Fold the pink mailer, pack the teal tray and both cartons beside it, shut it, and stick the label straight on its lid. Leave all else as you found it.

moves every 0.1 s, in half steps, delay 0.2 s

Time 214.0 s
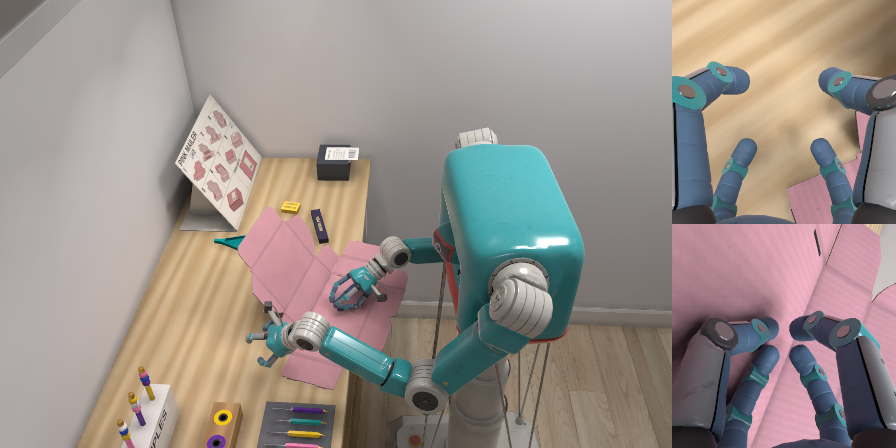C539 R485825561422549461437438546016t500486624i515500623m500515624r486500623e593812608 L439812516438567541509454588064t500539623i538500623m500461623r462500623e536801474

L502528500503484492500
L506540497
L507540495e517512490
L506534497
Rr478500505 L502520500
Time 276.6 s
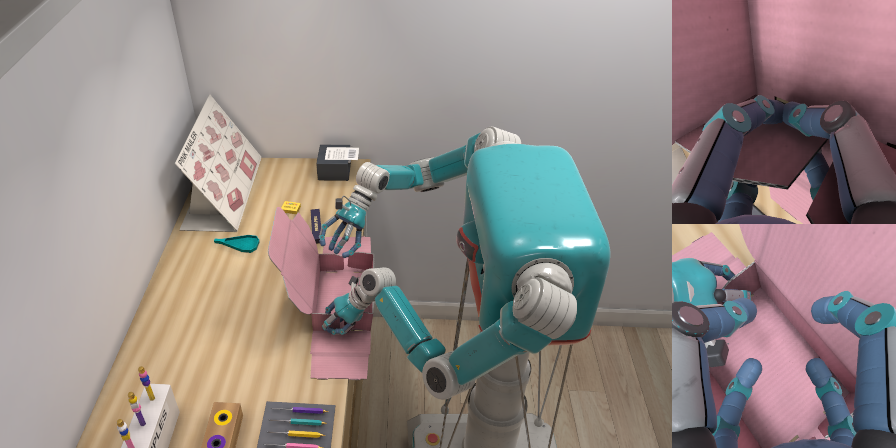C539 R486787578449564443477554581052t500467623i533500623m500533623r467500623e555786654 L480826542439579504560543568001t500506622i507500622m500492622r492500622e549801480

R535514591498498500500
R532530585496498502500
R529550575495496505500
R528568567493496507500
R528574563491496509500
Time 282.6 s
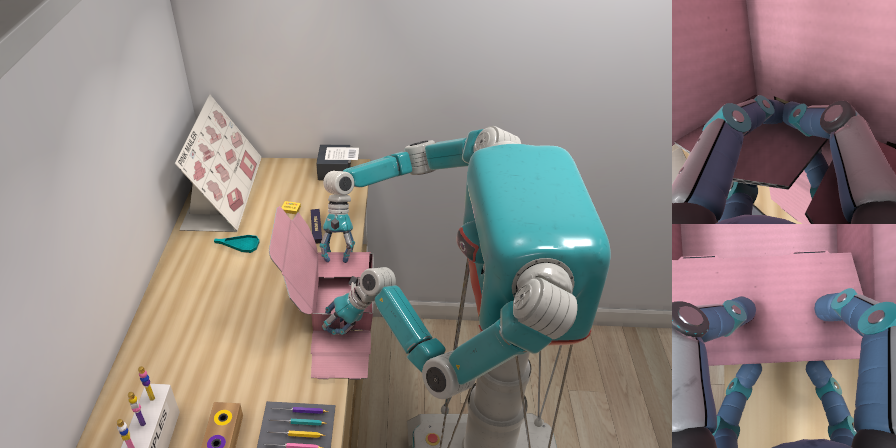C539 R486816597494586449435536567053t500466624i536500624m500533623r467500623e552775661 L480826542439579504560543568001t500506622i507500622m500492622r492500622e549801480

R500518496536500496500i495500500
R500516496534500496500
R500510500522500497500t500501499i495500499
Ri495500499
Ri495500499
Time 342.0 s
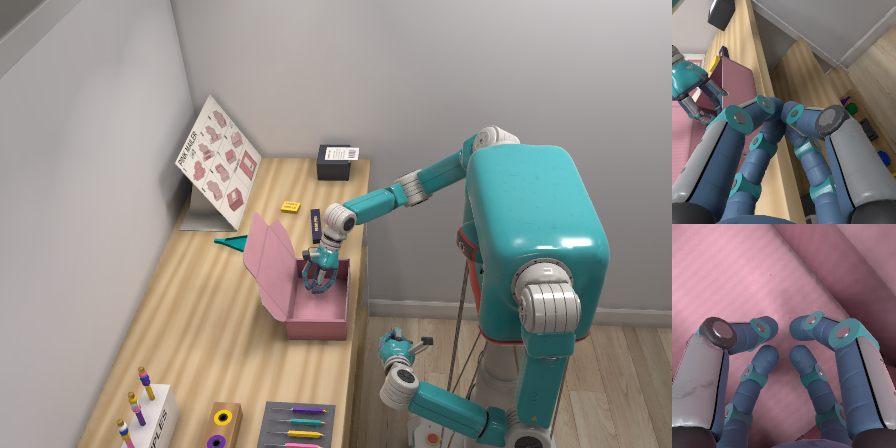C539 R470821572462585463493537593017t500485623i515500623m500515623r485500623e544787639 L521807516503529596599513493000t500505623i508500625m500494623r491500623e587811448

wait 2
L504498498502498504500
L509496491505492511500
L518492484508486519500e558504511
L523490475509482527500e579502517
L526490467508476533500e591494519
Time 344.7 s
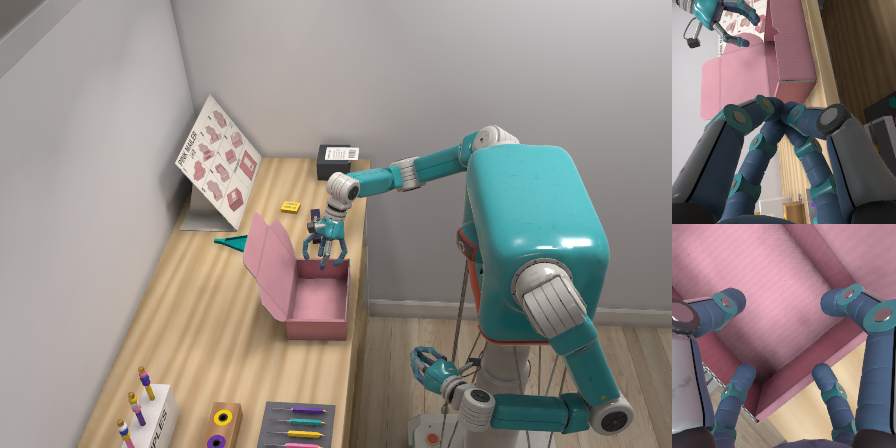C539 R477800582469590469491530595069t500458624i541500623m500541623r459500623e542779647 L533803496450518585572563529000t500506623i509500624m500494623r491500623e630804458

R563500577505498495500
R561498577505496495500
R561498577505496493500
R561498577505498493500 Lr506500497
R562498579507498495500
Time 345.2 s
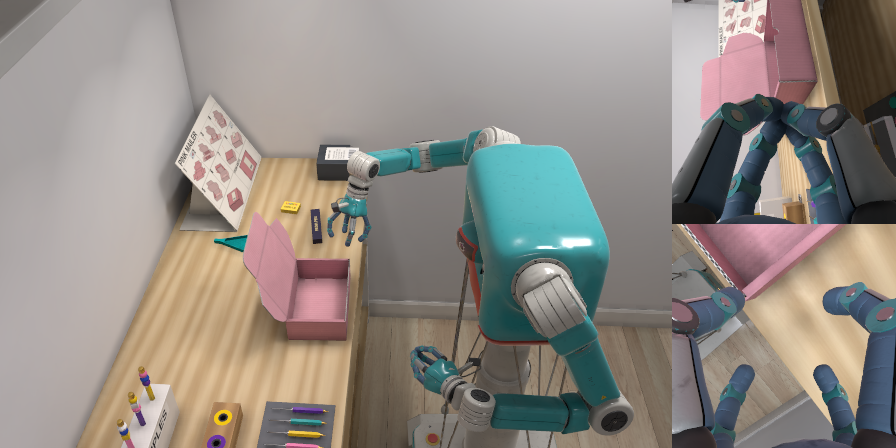C539 R495800605474593474490525596071t500458624i542500623m500542623r458500623e558775665 L533803496450518585572564529000t500506623i509500624m500494623r491500623e630804458

R561498577507498495500
R561498577505498495500
R561498577505496495500
R564498579505496495500 Li493500497
R561500577505498495500
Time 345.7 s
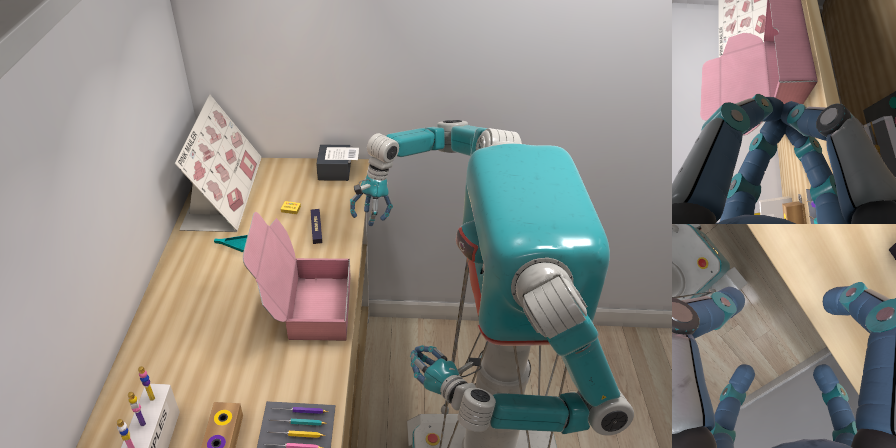C539 R512800627479595478489520597071t500458624i542500623m500542623r458500623e580767679 L533803496450518585572564528000t500506623i509500624m500494623r491500623e630804458

R561500577505498493500
R561502577505498493500
R561504577507498495500
R561508577507496495500
R561510577507496493500
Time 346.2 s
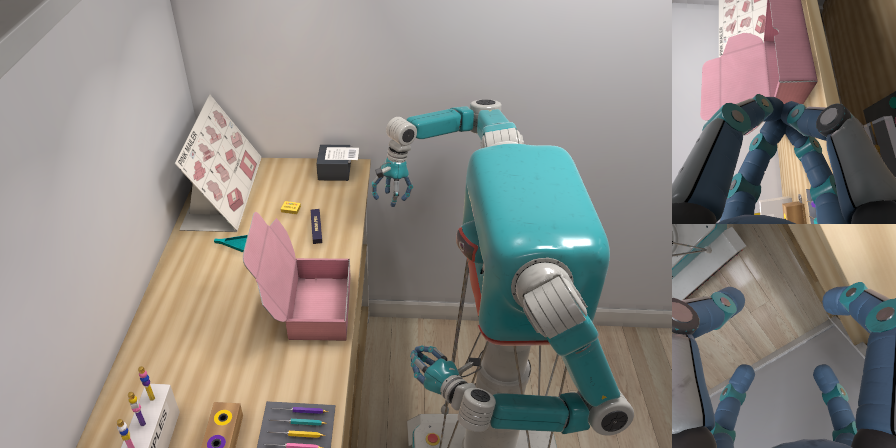C539 R529800649484597482487516598071t500458624i542500623m500542623r458500623e604756684 L533803496450518585572564528000t500506623i509500624m500494623r491500623e630804458

R561510577509496493500
R561510577509496493500
R562512579507498493500
R561512577507498493500
R561512577509496493500
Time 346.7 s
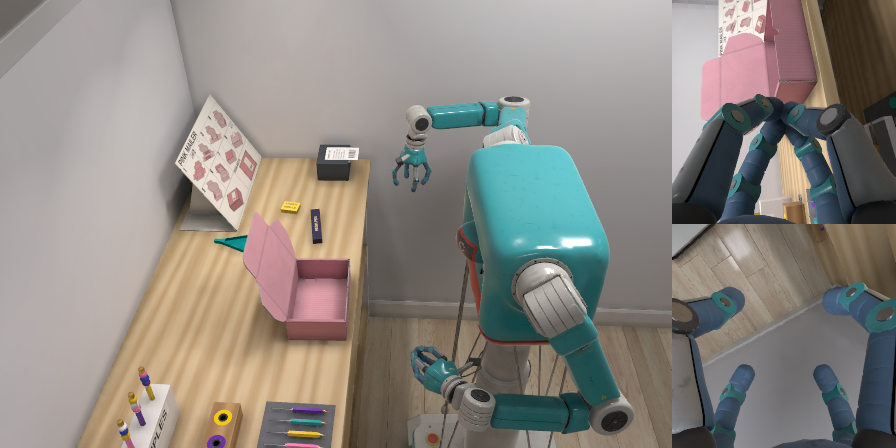C539 R546803671490599489484509598071t500458624i542500623m500542623r458500623e624753681 L533803496450518585572564529000t500506623i509500624m500494623r491500623e630804458

R559512576509496493500
R559512576507498493500
R559512576507498493500
R552510564507496493500
R538506550
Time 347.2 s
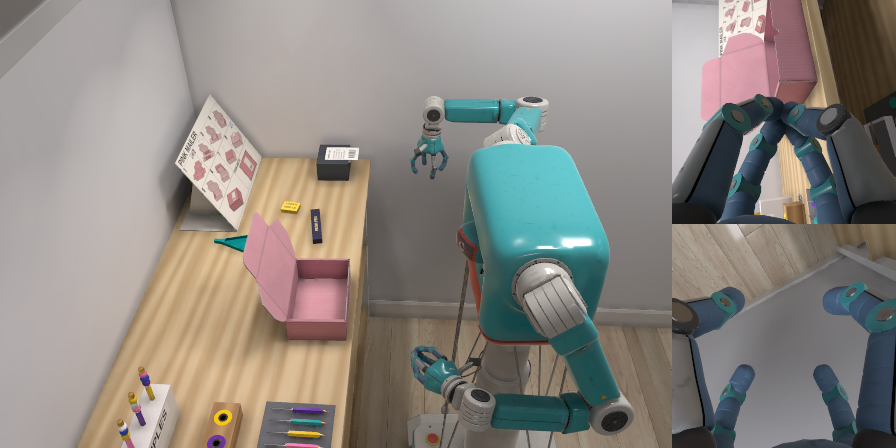C539 R563807692496600496482503598071t500458624i542500623m500542623r458500623e635751676 L533803496450518585572564529000t500506623i509500624m500494623r491500623e630804458

R519502528
R507500509502500498500
hold
hold
hold
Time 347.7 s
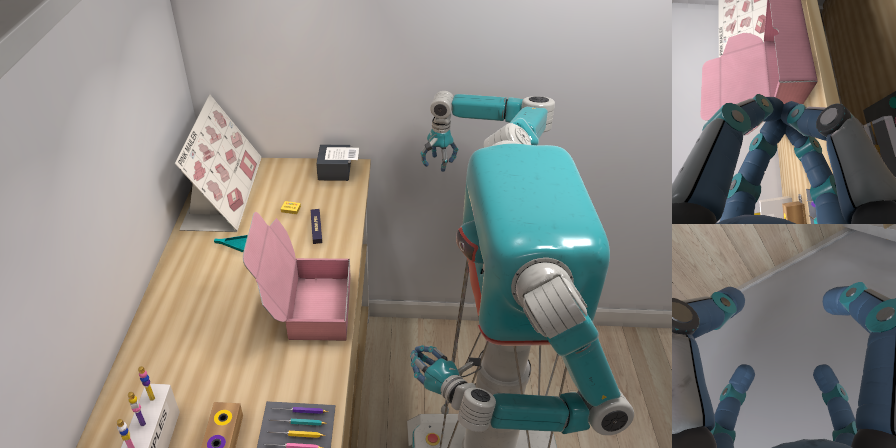C539 R572809704499600499480501598071t500458624i542500623m500542623r458500623e638750675 L533803496450518585572564529000t500506623i509500624m500494623r491500623e630804458

hold
B500500503
B501500511
B503500525
R496498498 B504500538
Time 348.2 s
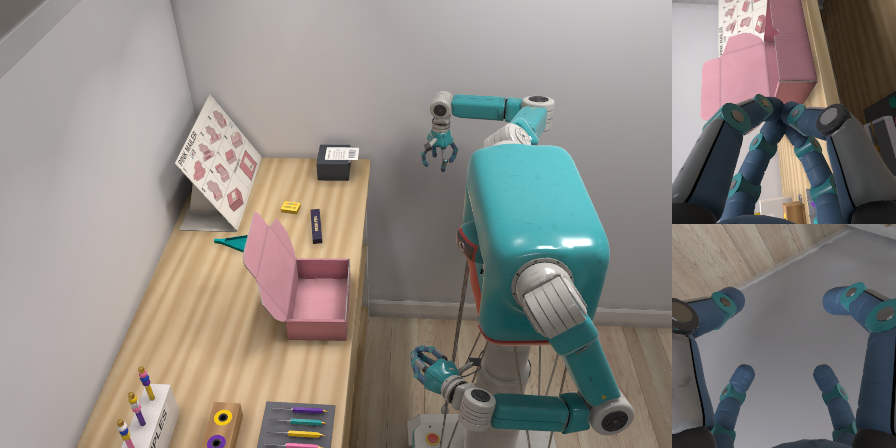C539 R572809703500600500480500598071t500458624i542500623m500542623r458500623e638750675 L533803496450518584572564529000t500506623i509500624m500494623r491500623e630804458

B504500550
R498498500 B505500560
L502498500 B507500566
L500498498 B507500573
R498498498 B507499577
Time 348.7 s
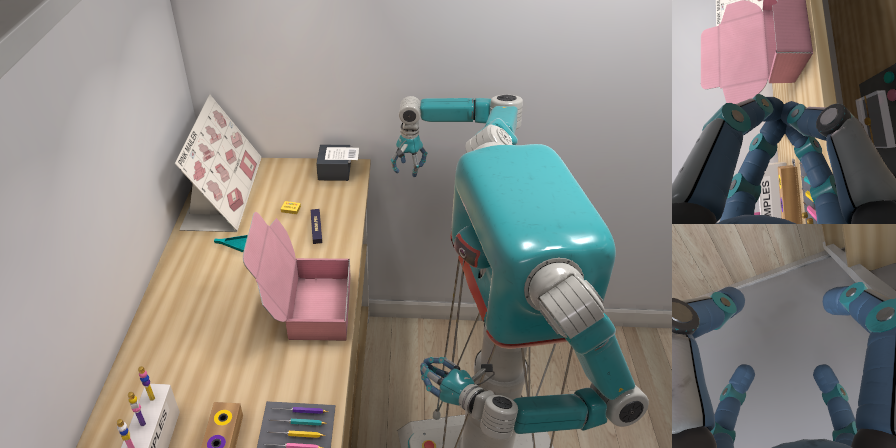C539 R543809696500600500464500593071t500458624i542500623m500542623r458500623e616750679 L538803485437518575566564540000t500506623i509500624m500494623r491500623e639804463

B508500580
B508500579
B507500576
B507500571
B507501564
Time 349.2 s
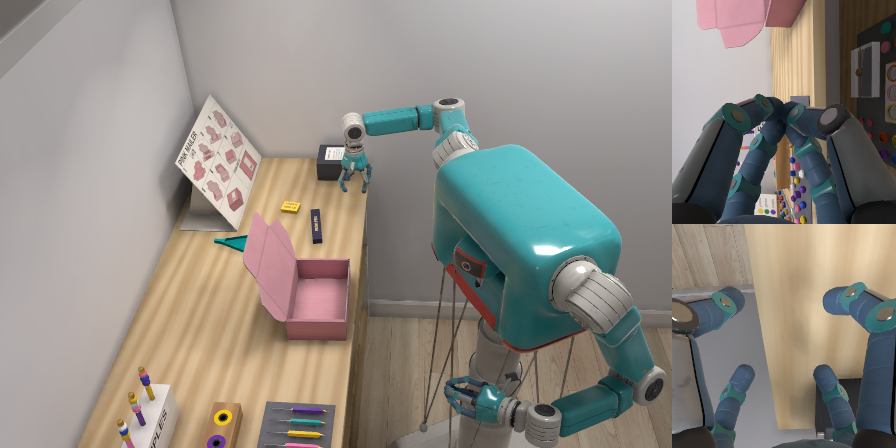C539 R498809674500600500440500580071t500458624i542500623m500542623r458500623e574750678 L550803470419518556553563556000t500506623i509500624m500494623r491500623e654804475

R500496498 B505500554
B504500543
B503501530
R502498502 B502501517
hold
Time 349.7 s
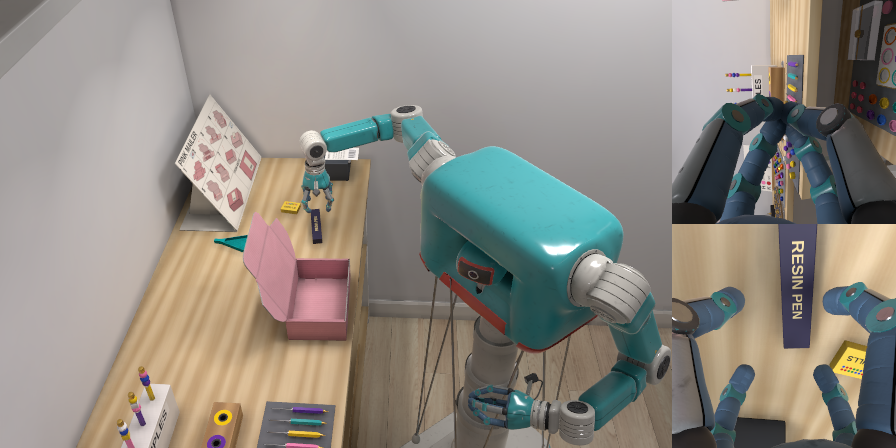C539 R470809653500600500426500567071t500458624i542500623m500542623r458500623e542750670 L562803462410519539541564565000t500506623i509500624m500494623r491500623e662804488

R504498504 L498498502
hold
hold
R498498498 L500498498
hold
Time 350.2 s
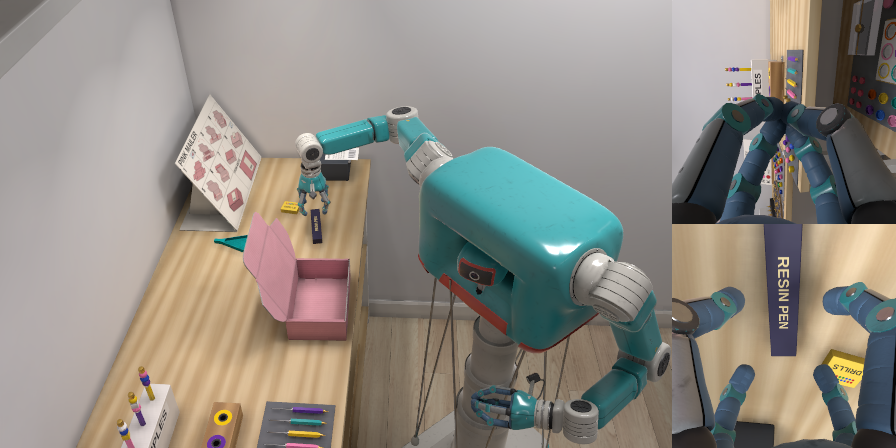C539 R469809651500600500425500566071t500458624i542500623m500542623r458500623e538750668 L562803462409518537540564566000t500506623i509500624m500494623r491500623e663804490

hold
hold
hold
R497496494 B500500500
R495494493500498500500
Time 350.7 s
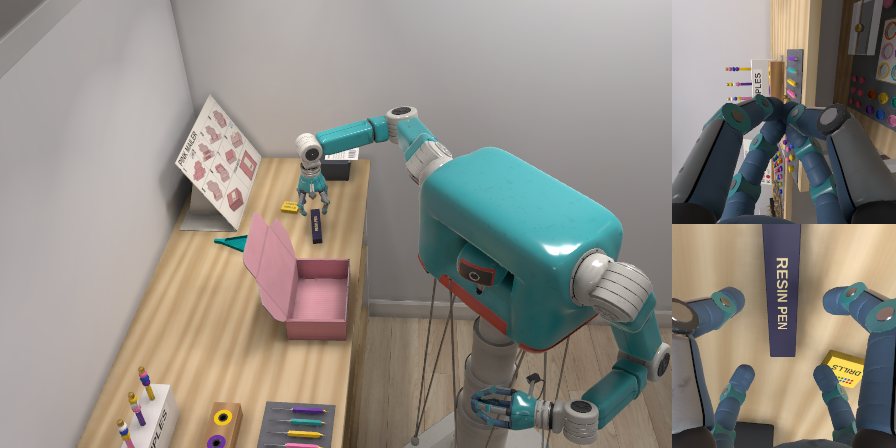C539 R468809651500600500425500566071t500458624i542500623m500542623r458500623e538750668 L562803461409518537540564566000t500506623i509500624m500494623r491500623e663804490

R495494495
hold
hold
hold
R504528500
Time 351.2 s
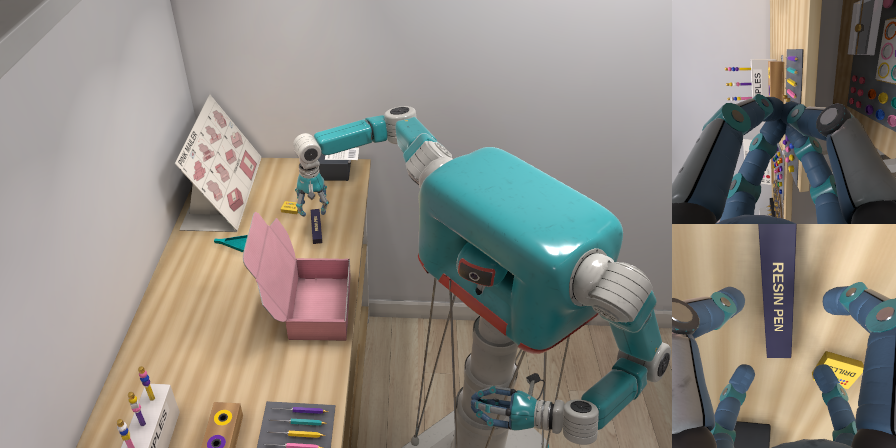C539 R467809649500600500424500565071t500458624i542500623m500542623r458500623e537750668 L562803461409518537540564566000t500506623i509500624m500494623r491500623e663804490

R506556501
R504562504
R504556502
R502548500
R500538502
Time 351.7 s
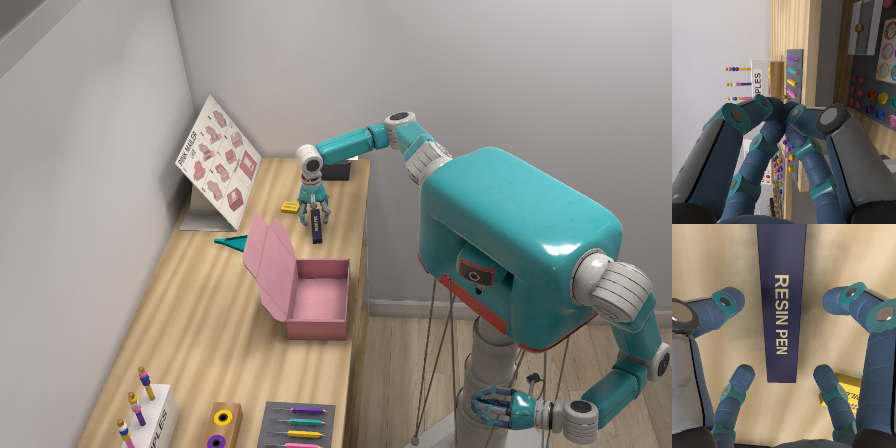C539 R469820650500600500424501565071t500458624i542500623m500542623r458500623e538754667 L562803461409519537540564566000t500506623i509500624m500494623r491500623e663804490

R500522500
hold
hold
hold
R500500500
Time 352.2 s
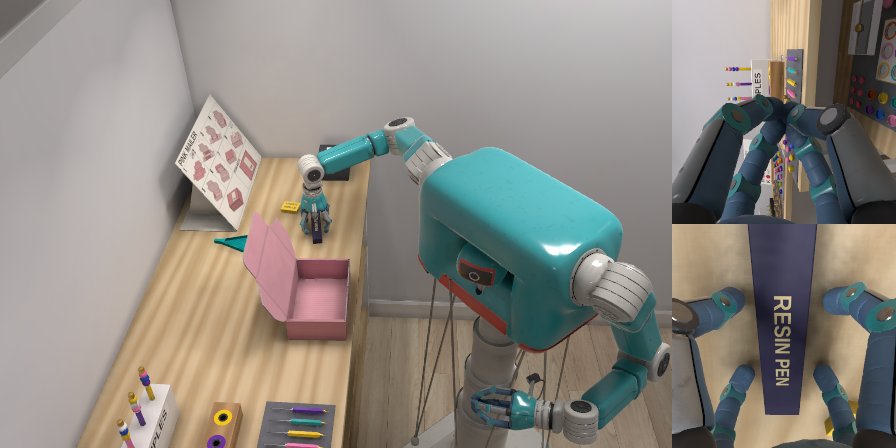C539 R469827650500600500424500565071t500458624i542500623m500542623r458500623e537758666 L562803461409518537540564566000t500506623i509500624m500494623r491500623e663804490

R500504500
R500506500
R500506500
R500508500
R500498500
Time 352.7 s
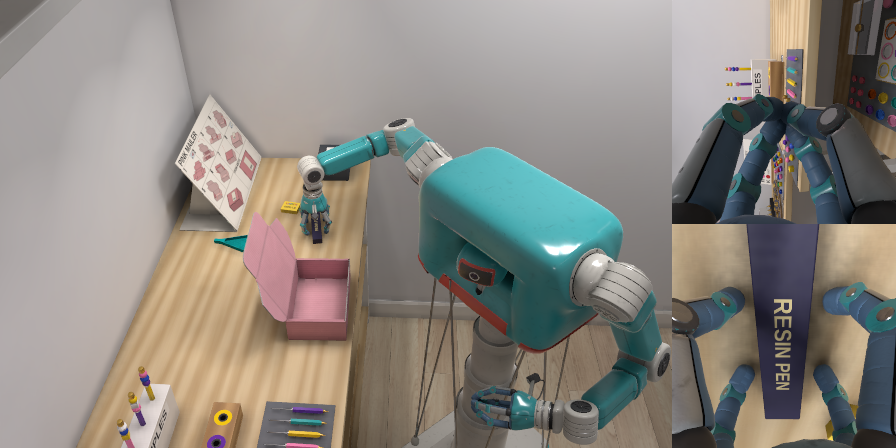C539 R469828650500600500424500565071t500458624i542500623m500542623r458500623e537759665 L562803461409518537540564566000t500506623i509500624m500494623r491500623e663804490

hold
hold
hold
hold
hold
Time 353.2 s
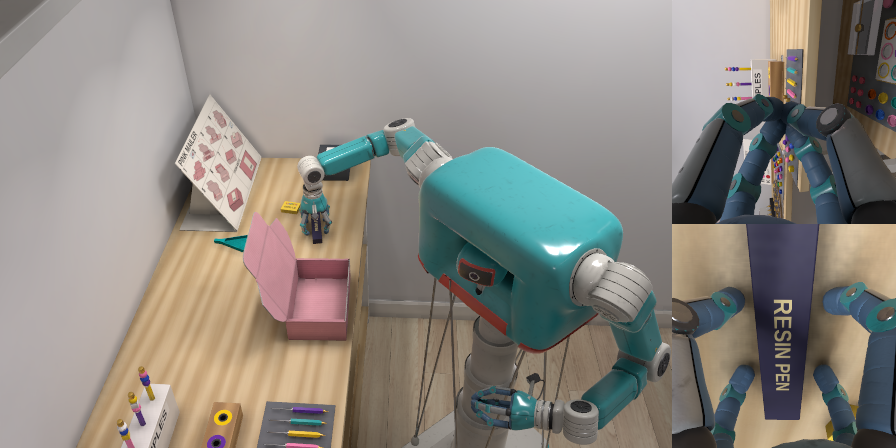C539 R469828650500600500424500565071t500458624i542500623m500542623r458500623e537759665 L562803461409518537540564566000t500506623i509500624m500494623r491500623e663804490

R500496500
R500494500
hold
hold
hold
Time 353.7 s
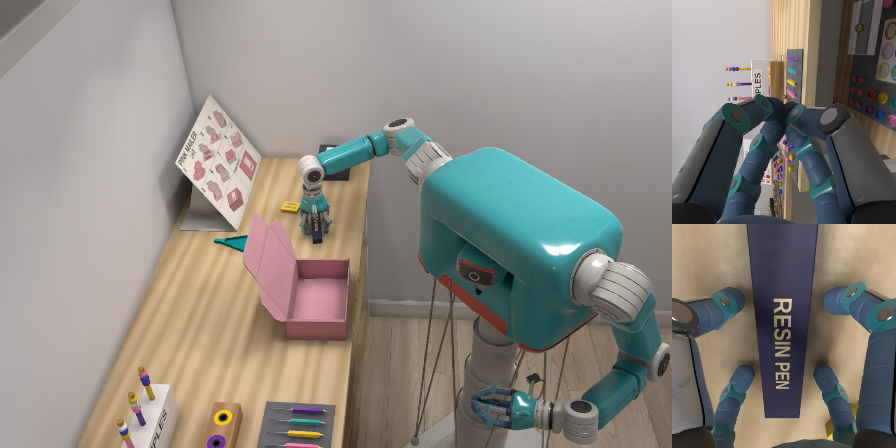C539 R469828650500600500424500565071t500458624i542500623m500542623r458500623e537759665 L562803461409518537540564566000t500506623i509500624m500494623r491500623e663804490

Rt500505500i495500500m500495500r505500500
hold
Rt500506500i495500500m500495500r505500500
Rt500506500i495500500m500495500r505500500
Rt500506500i495500500m500495500r505500500
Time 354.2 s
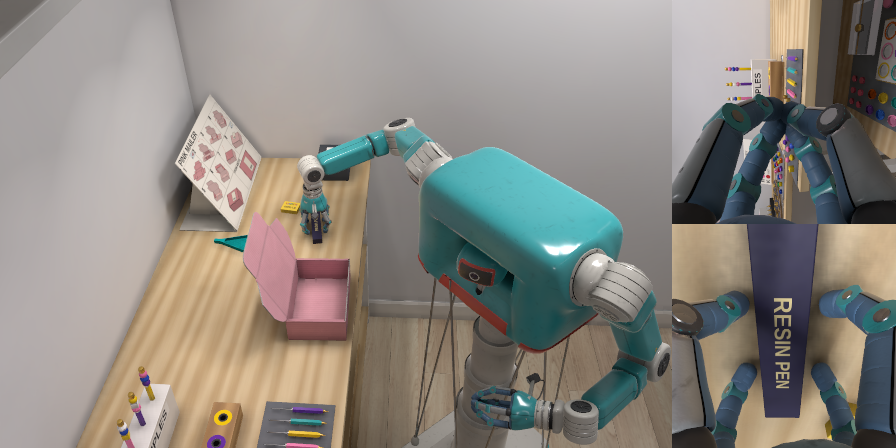C539 R469828650500600500424500565063t500462624i538500623m500538623r462500623e537759665 L562803461409518537540564566000t500506623i509500624m500494623r491500623e663804490

Rt500506500i495500500m500495500r505500500
Rt500506500i495500500m500495500r505500500
Rt500506500i495500500m500495500r505500500
Rt500506500i495500500m500495500r505500500
Rt500501500i499500500m500495500r505500500
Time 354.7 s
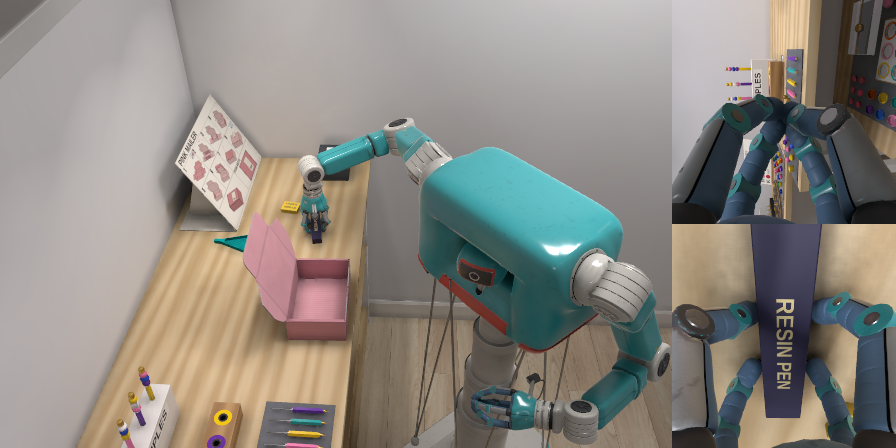C539 R469828650500600500424500565047t500471624i532500623m500532623r469500623e537759665 L562803461409518537540564566000t500506623i509500624m500494623r491500623e663804490

Rm500499500r505500500
Rt500505498i495500499m500496499r504500499
Rt500510497i489500497m500491497r508500497
Rt500513496i484500495m500485495r513500495
Rm500485495r513500495
hold
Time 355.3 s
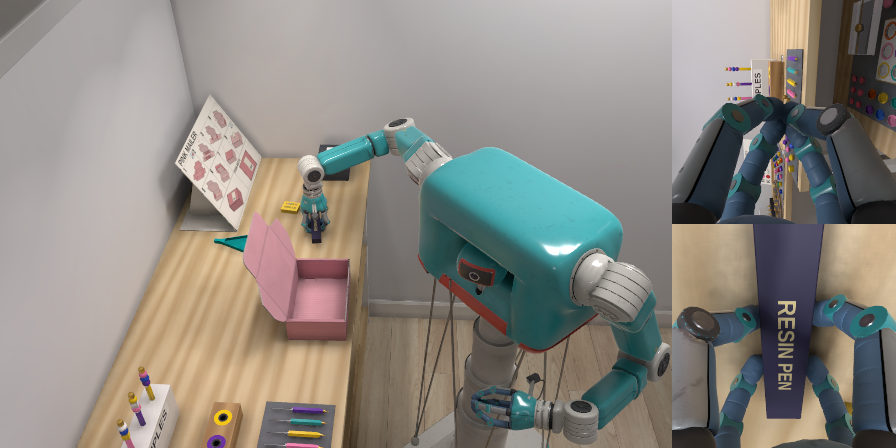C539 R469828650500600500424500565040t500475623i529500623m500528623r473500623e537759665 L562803461409518537540564566000t500506623i509500624m500494623r491500623e663804490

hold
Rt500510496
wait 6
R500476500
R500452500
R501444494
R504446483
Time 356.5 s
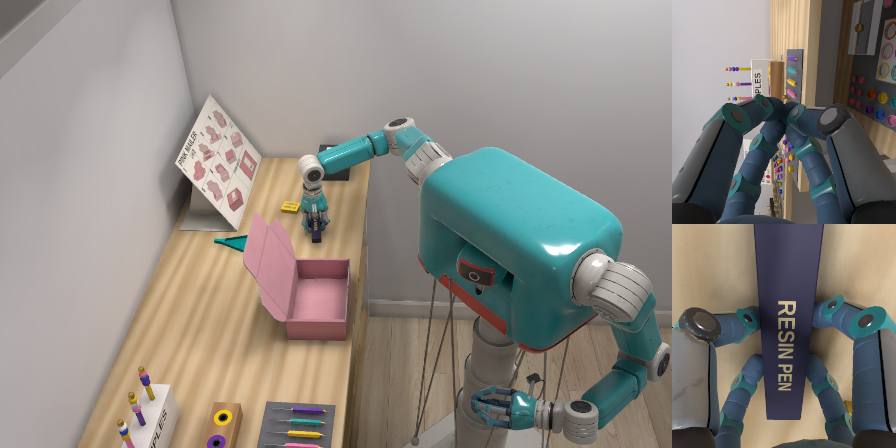C539 R469826650500600500424500565040t500475623i529500623m500528623r474500623e538758666 L562803461409519537540564566000t500506623i509500624m500494623r491500623e663804490

R505446459502502498500
R508448433501502494500m501486495r511500496
R510448418499502494500m501486495
R510450416499502494500m501486495
R512454416499502494500m501486495
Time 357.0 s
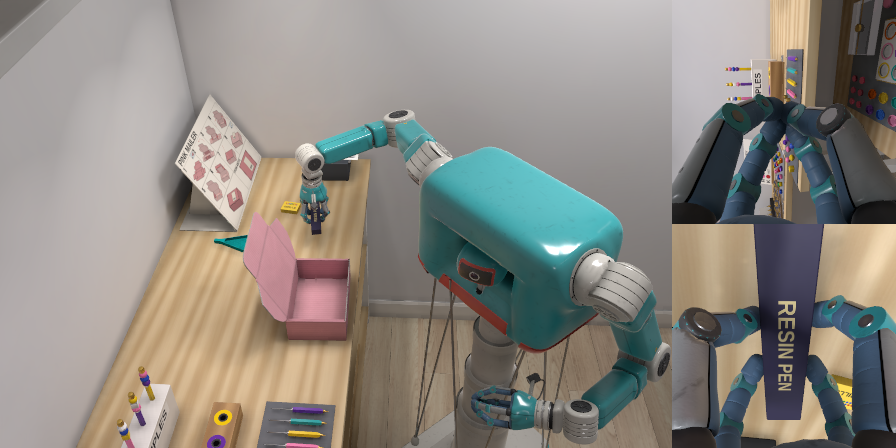C539 R470812641502600500425501566040t500475623i529500623m500528623r474500623e536752667 L562803461409518537540564566000t500506623i509500624m500494623r491500623e663804490

R512458414499502494500m502486495
R512464410499502494500m502486495e442480487
R514472410499502494500m502486495e438476483
R513480408499502494500m502486495
R513486404497502494500m502486495
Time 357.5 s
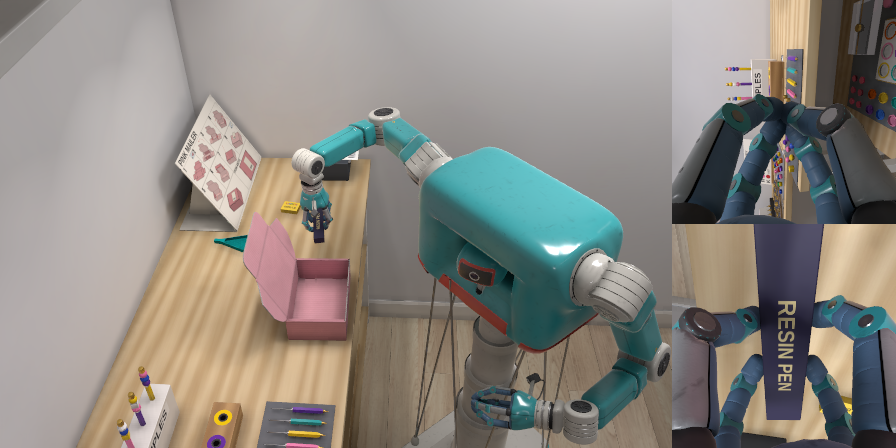C539 R473800617508600500426505567040t500475623i529500623m500528623r474500623e523748665 L562803461409519537540564566000t500506623i509500624m500494623r491500623e663804490

R511492404497502494500i486500495m502486495
R513496404499502494500m502486495
R512498412500502496500m502486495e428496454
R510498416498502496500m502487495e438540449
R512500414498502496500m502487495e440568439
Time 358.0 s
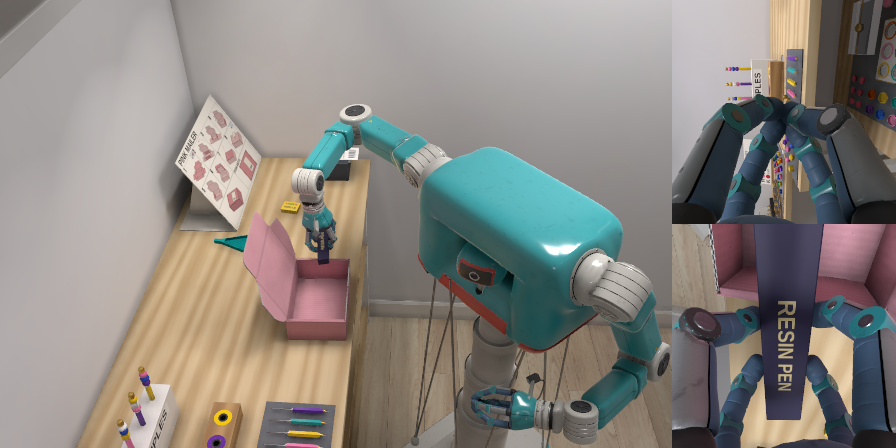C539 R477797590513599500428510568040t500475623i529500623m500528623r474500623e502740655 L562803461409519537540564566000t500506623i509500624m500494623r491500623e663804490

R511504408498502496500m502487495
R509516422499502494500m502487495
R506530447499504490500m502487495
R505526473m502487495
R501510492m502487495
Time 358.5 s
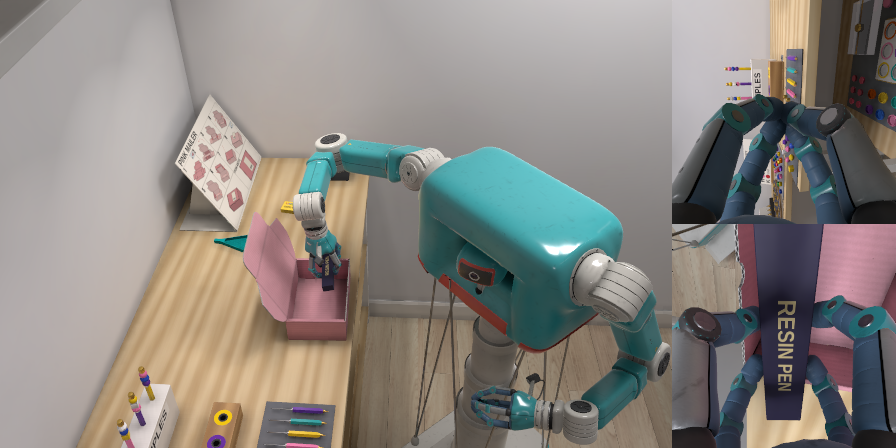C539 R481799567518598500429513570040t500475623i529500623m500528623r474500623e486755638 L562803461409519537540563566000t500506623i509500624m500494623r491500623e663804490

Rm502487495
Rm502487495
R500498500m502487495
R502516500i485500494m502487495
R506542499m503487495
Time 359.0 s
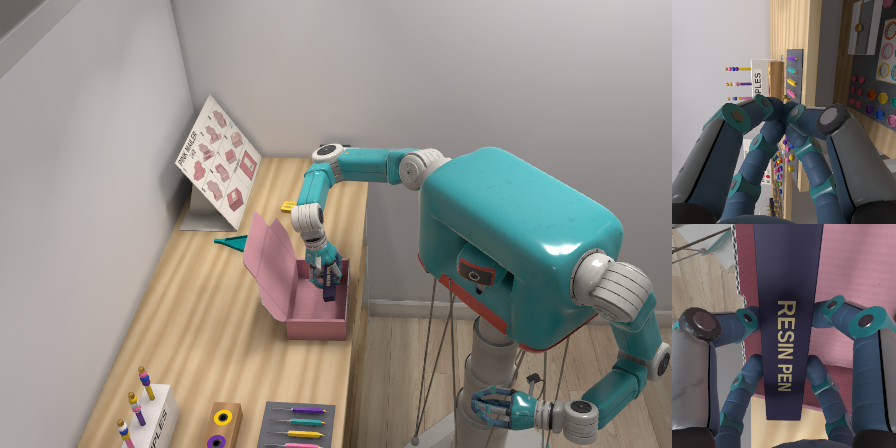C539 R481803563521598499431516570040t500475623i528500623m500528623r474500623e485759635 L562803461409518537540564566000t500506623i509500624m500494623r491500623e663804490

R506554499i486500495m503487496
R502556502m503487496
R500552502m503487496
R500548500m503487495
R500532500m503487495
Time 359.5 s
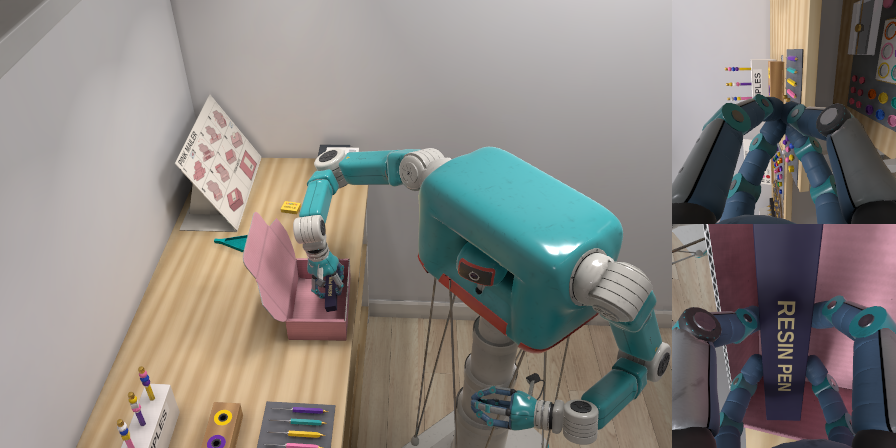C539 R482814563521598499431516570040t500475623i528500623m500528623r474500623e487764635 L562803461409519537540564566000t500506623i509500624m500494623r491500623e663804490

Rm503487495
Rm503487496
Rm503487496
Rm503487496
Rm503487495
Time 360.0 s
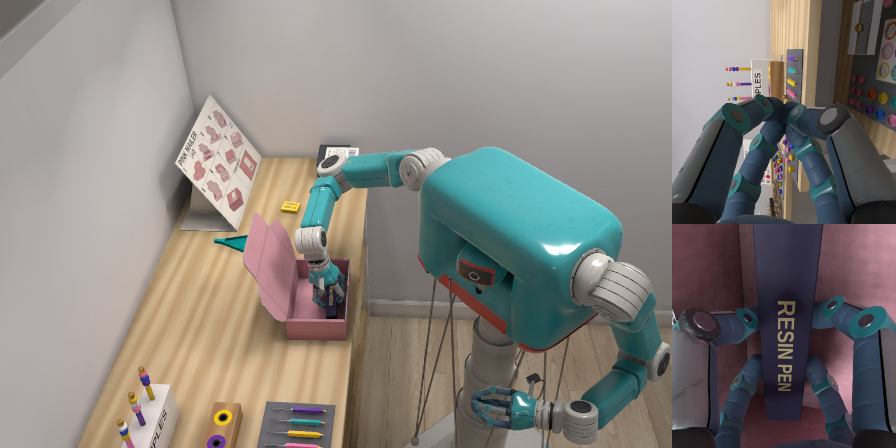C539 R482821563521598498431516570040t500475623i528500623m500528623r474500623e489768634 L562803461409518537540564566000t500506623i509500624m500494623r491500623e663804490

R500500500m503487495
R500504500m503487495
R500506500m503487496
R500508500m503487496
R502508500m503487496
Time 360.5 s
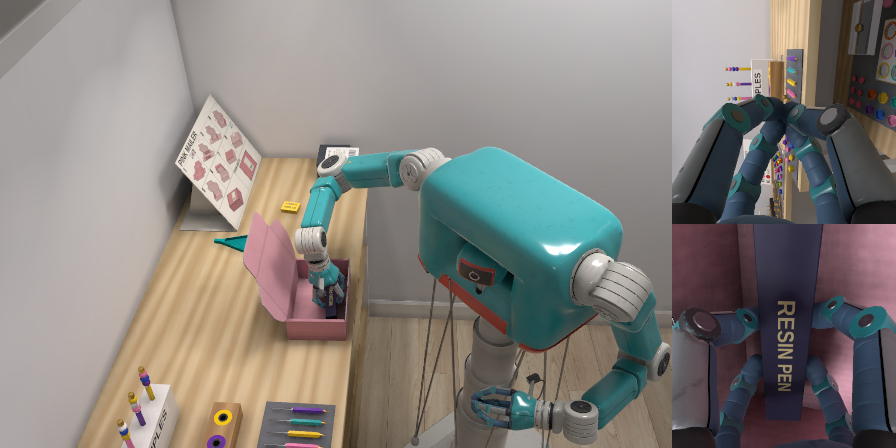C539 R482822563521598499431516570040t500475623i528500623m500528623r474500623e489768634 L562803461409518537540564566000t500506623i509500624m500494623r491500623e663804490

R502508500m503487495
R500508500m503487495r510500496
R500510500m503487496
R500510500m503487496
R500508500m503487496
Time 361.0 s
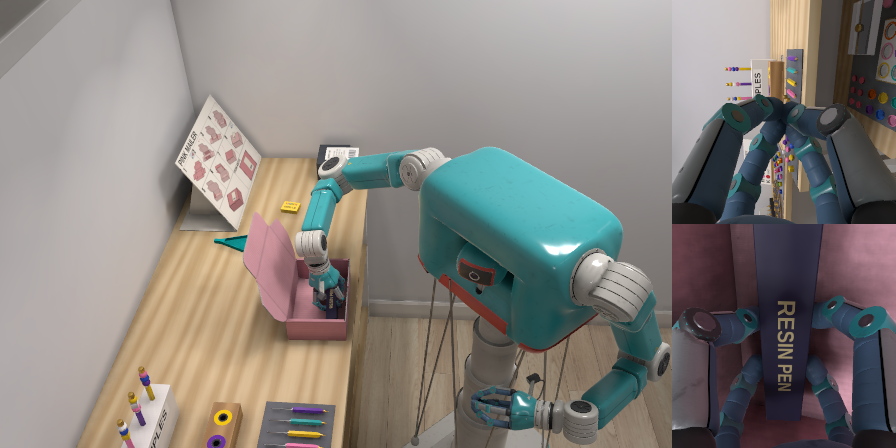C539 R482825563521598499431516570040t500475623i528500623m500528623r474500623e489769634 L562803461409518537540564566000t500506623i509500624m500494623r491500623e663804490

R502508502m503487496
R500498500m503487496
Rm503487496
R500498500m503487496
Rm503487496
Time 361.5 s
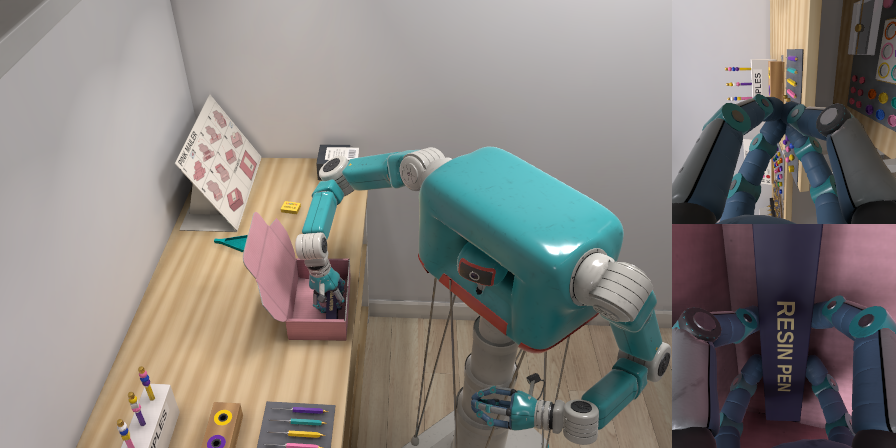C539 R482827563520598498431516570040t500475623i528500623m500528623r473500622e490770634 L562803461409518537540564566000t500506623i509500624m500494623r491500623e663804490

Rm503487496
Rm503487496
Rm503487496
R502498502m503487496
Rm503487496
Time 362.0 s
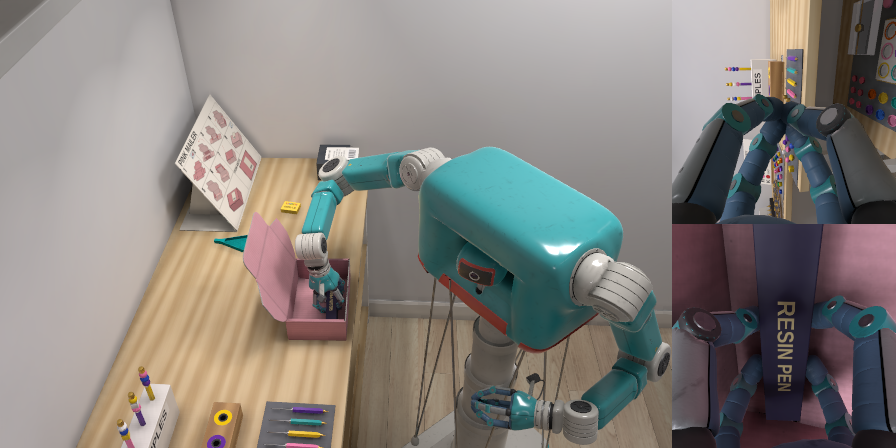C539 R482827563521598498431516570040t500475623i528500623m500528623r473500622e490770634 L562803461409518537540564566000t500506623i509500624m500494623r491500623e663804490

Rm503487496
Rm503487496
Rm503487496
Rm503487496r510499497
Rt500509496i487499495m503489496r509499497
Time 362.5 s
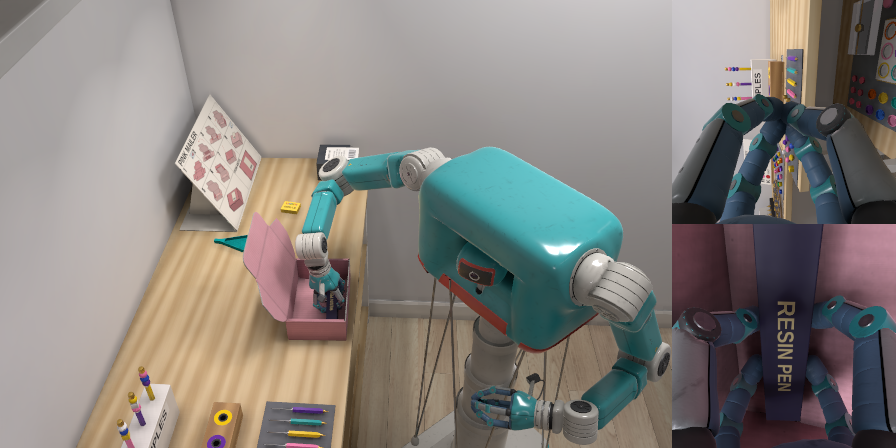C539 R482827563521598498431516570040t500475623i528500623m500528623r473500622e490770634 L562803461409518537540564566000t500506623i509500624m500494623r491500623e663804490

R500498500t500504499i494500499m501495499r504500499
Rt500499500i501500500m500501500r499500500
Rt500498500i502500500m500502500r498500500
Rt500497500i503500500m500503500r497500500
Rt500497500i503500500m500504500r496500500
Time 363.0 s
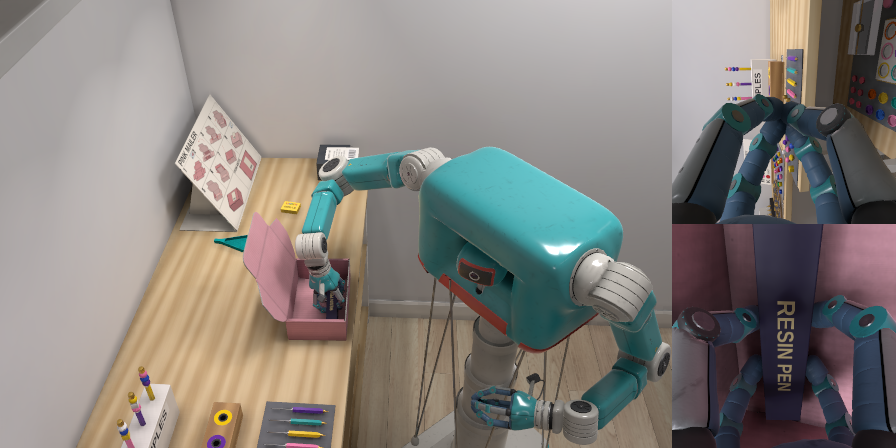C539 R482827563521598499431516570041t500474624i529500623m500528623r472500623e490770634 L562803461409518537540564566000t500506623i509500624m500494623r491500623e663804490

Rt500491500i508500500m500508500r492500500
Rt500492499i509500500m500509500r492500500
Rt500495499i509500500m500510500r496500500
Ri508500500
Rt500501500m500507501r501500500
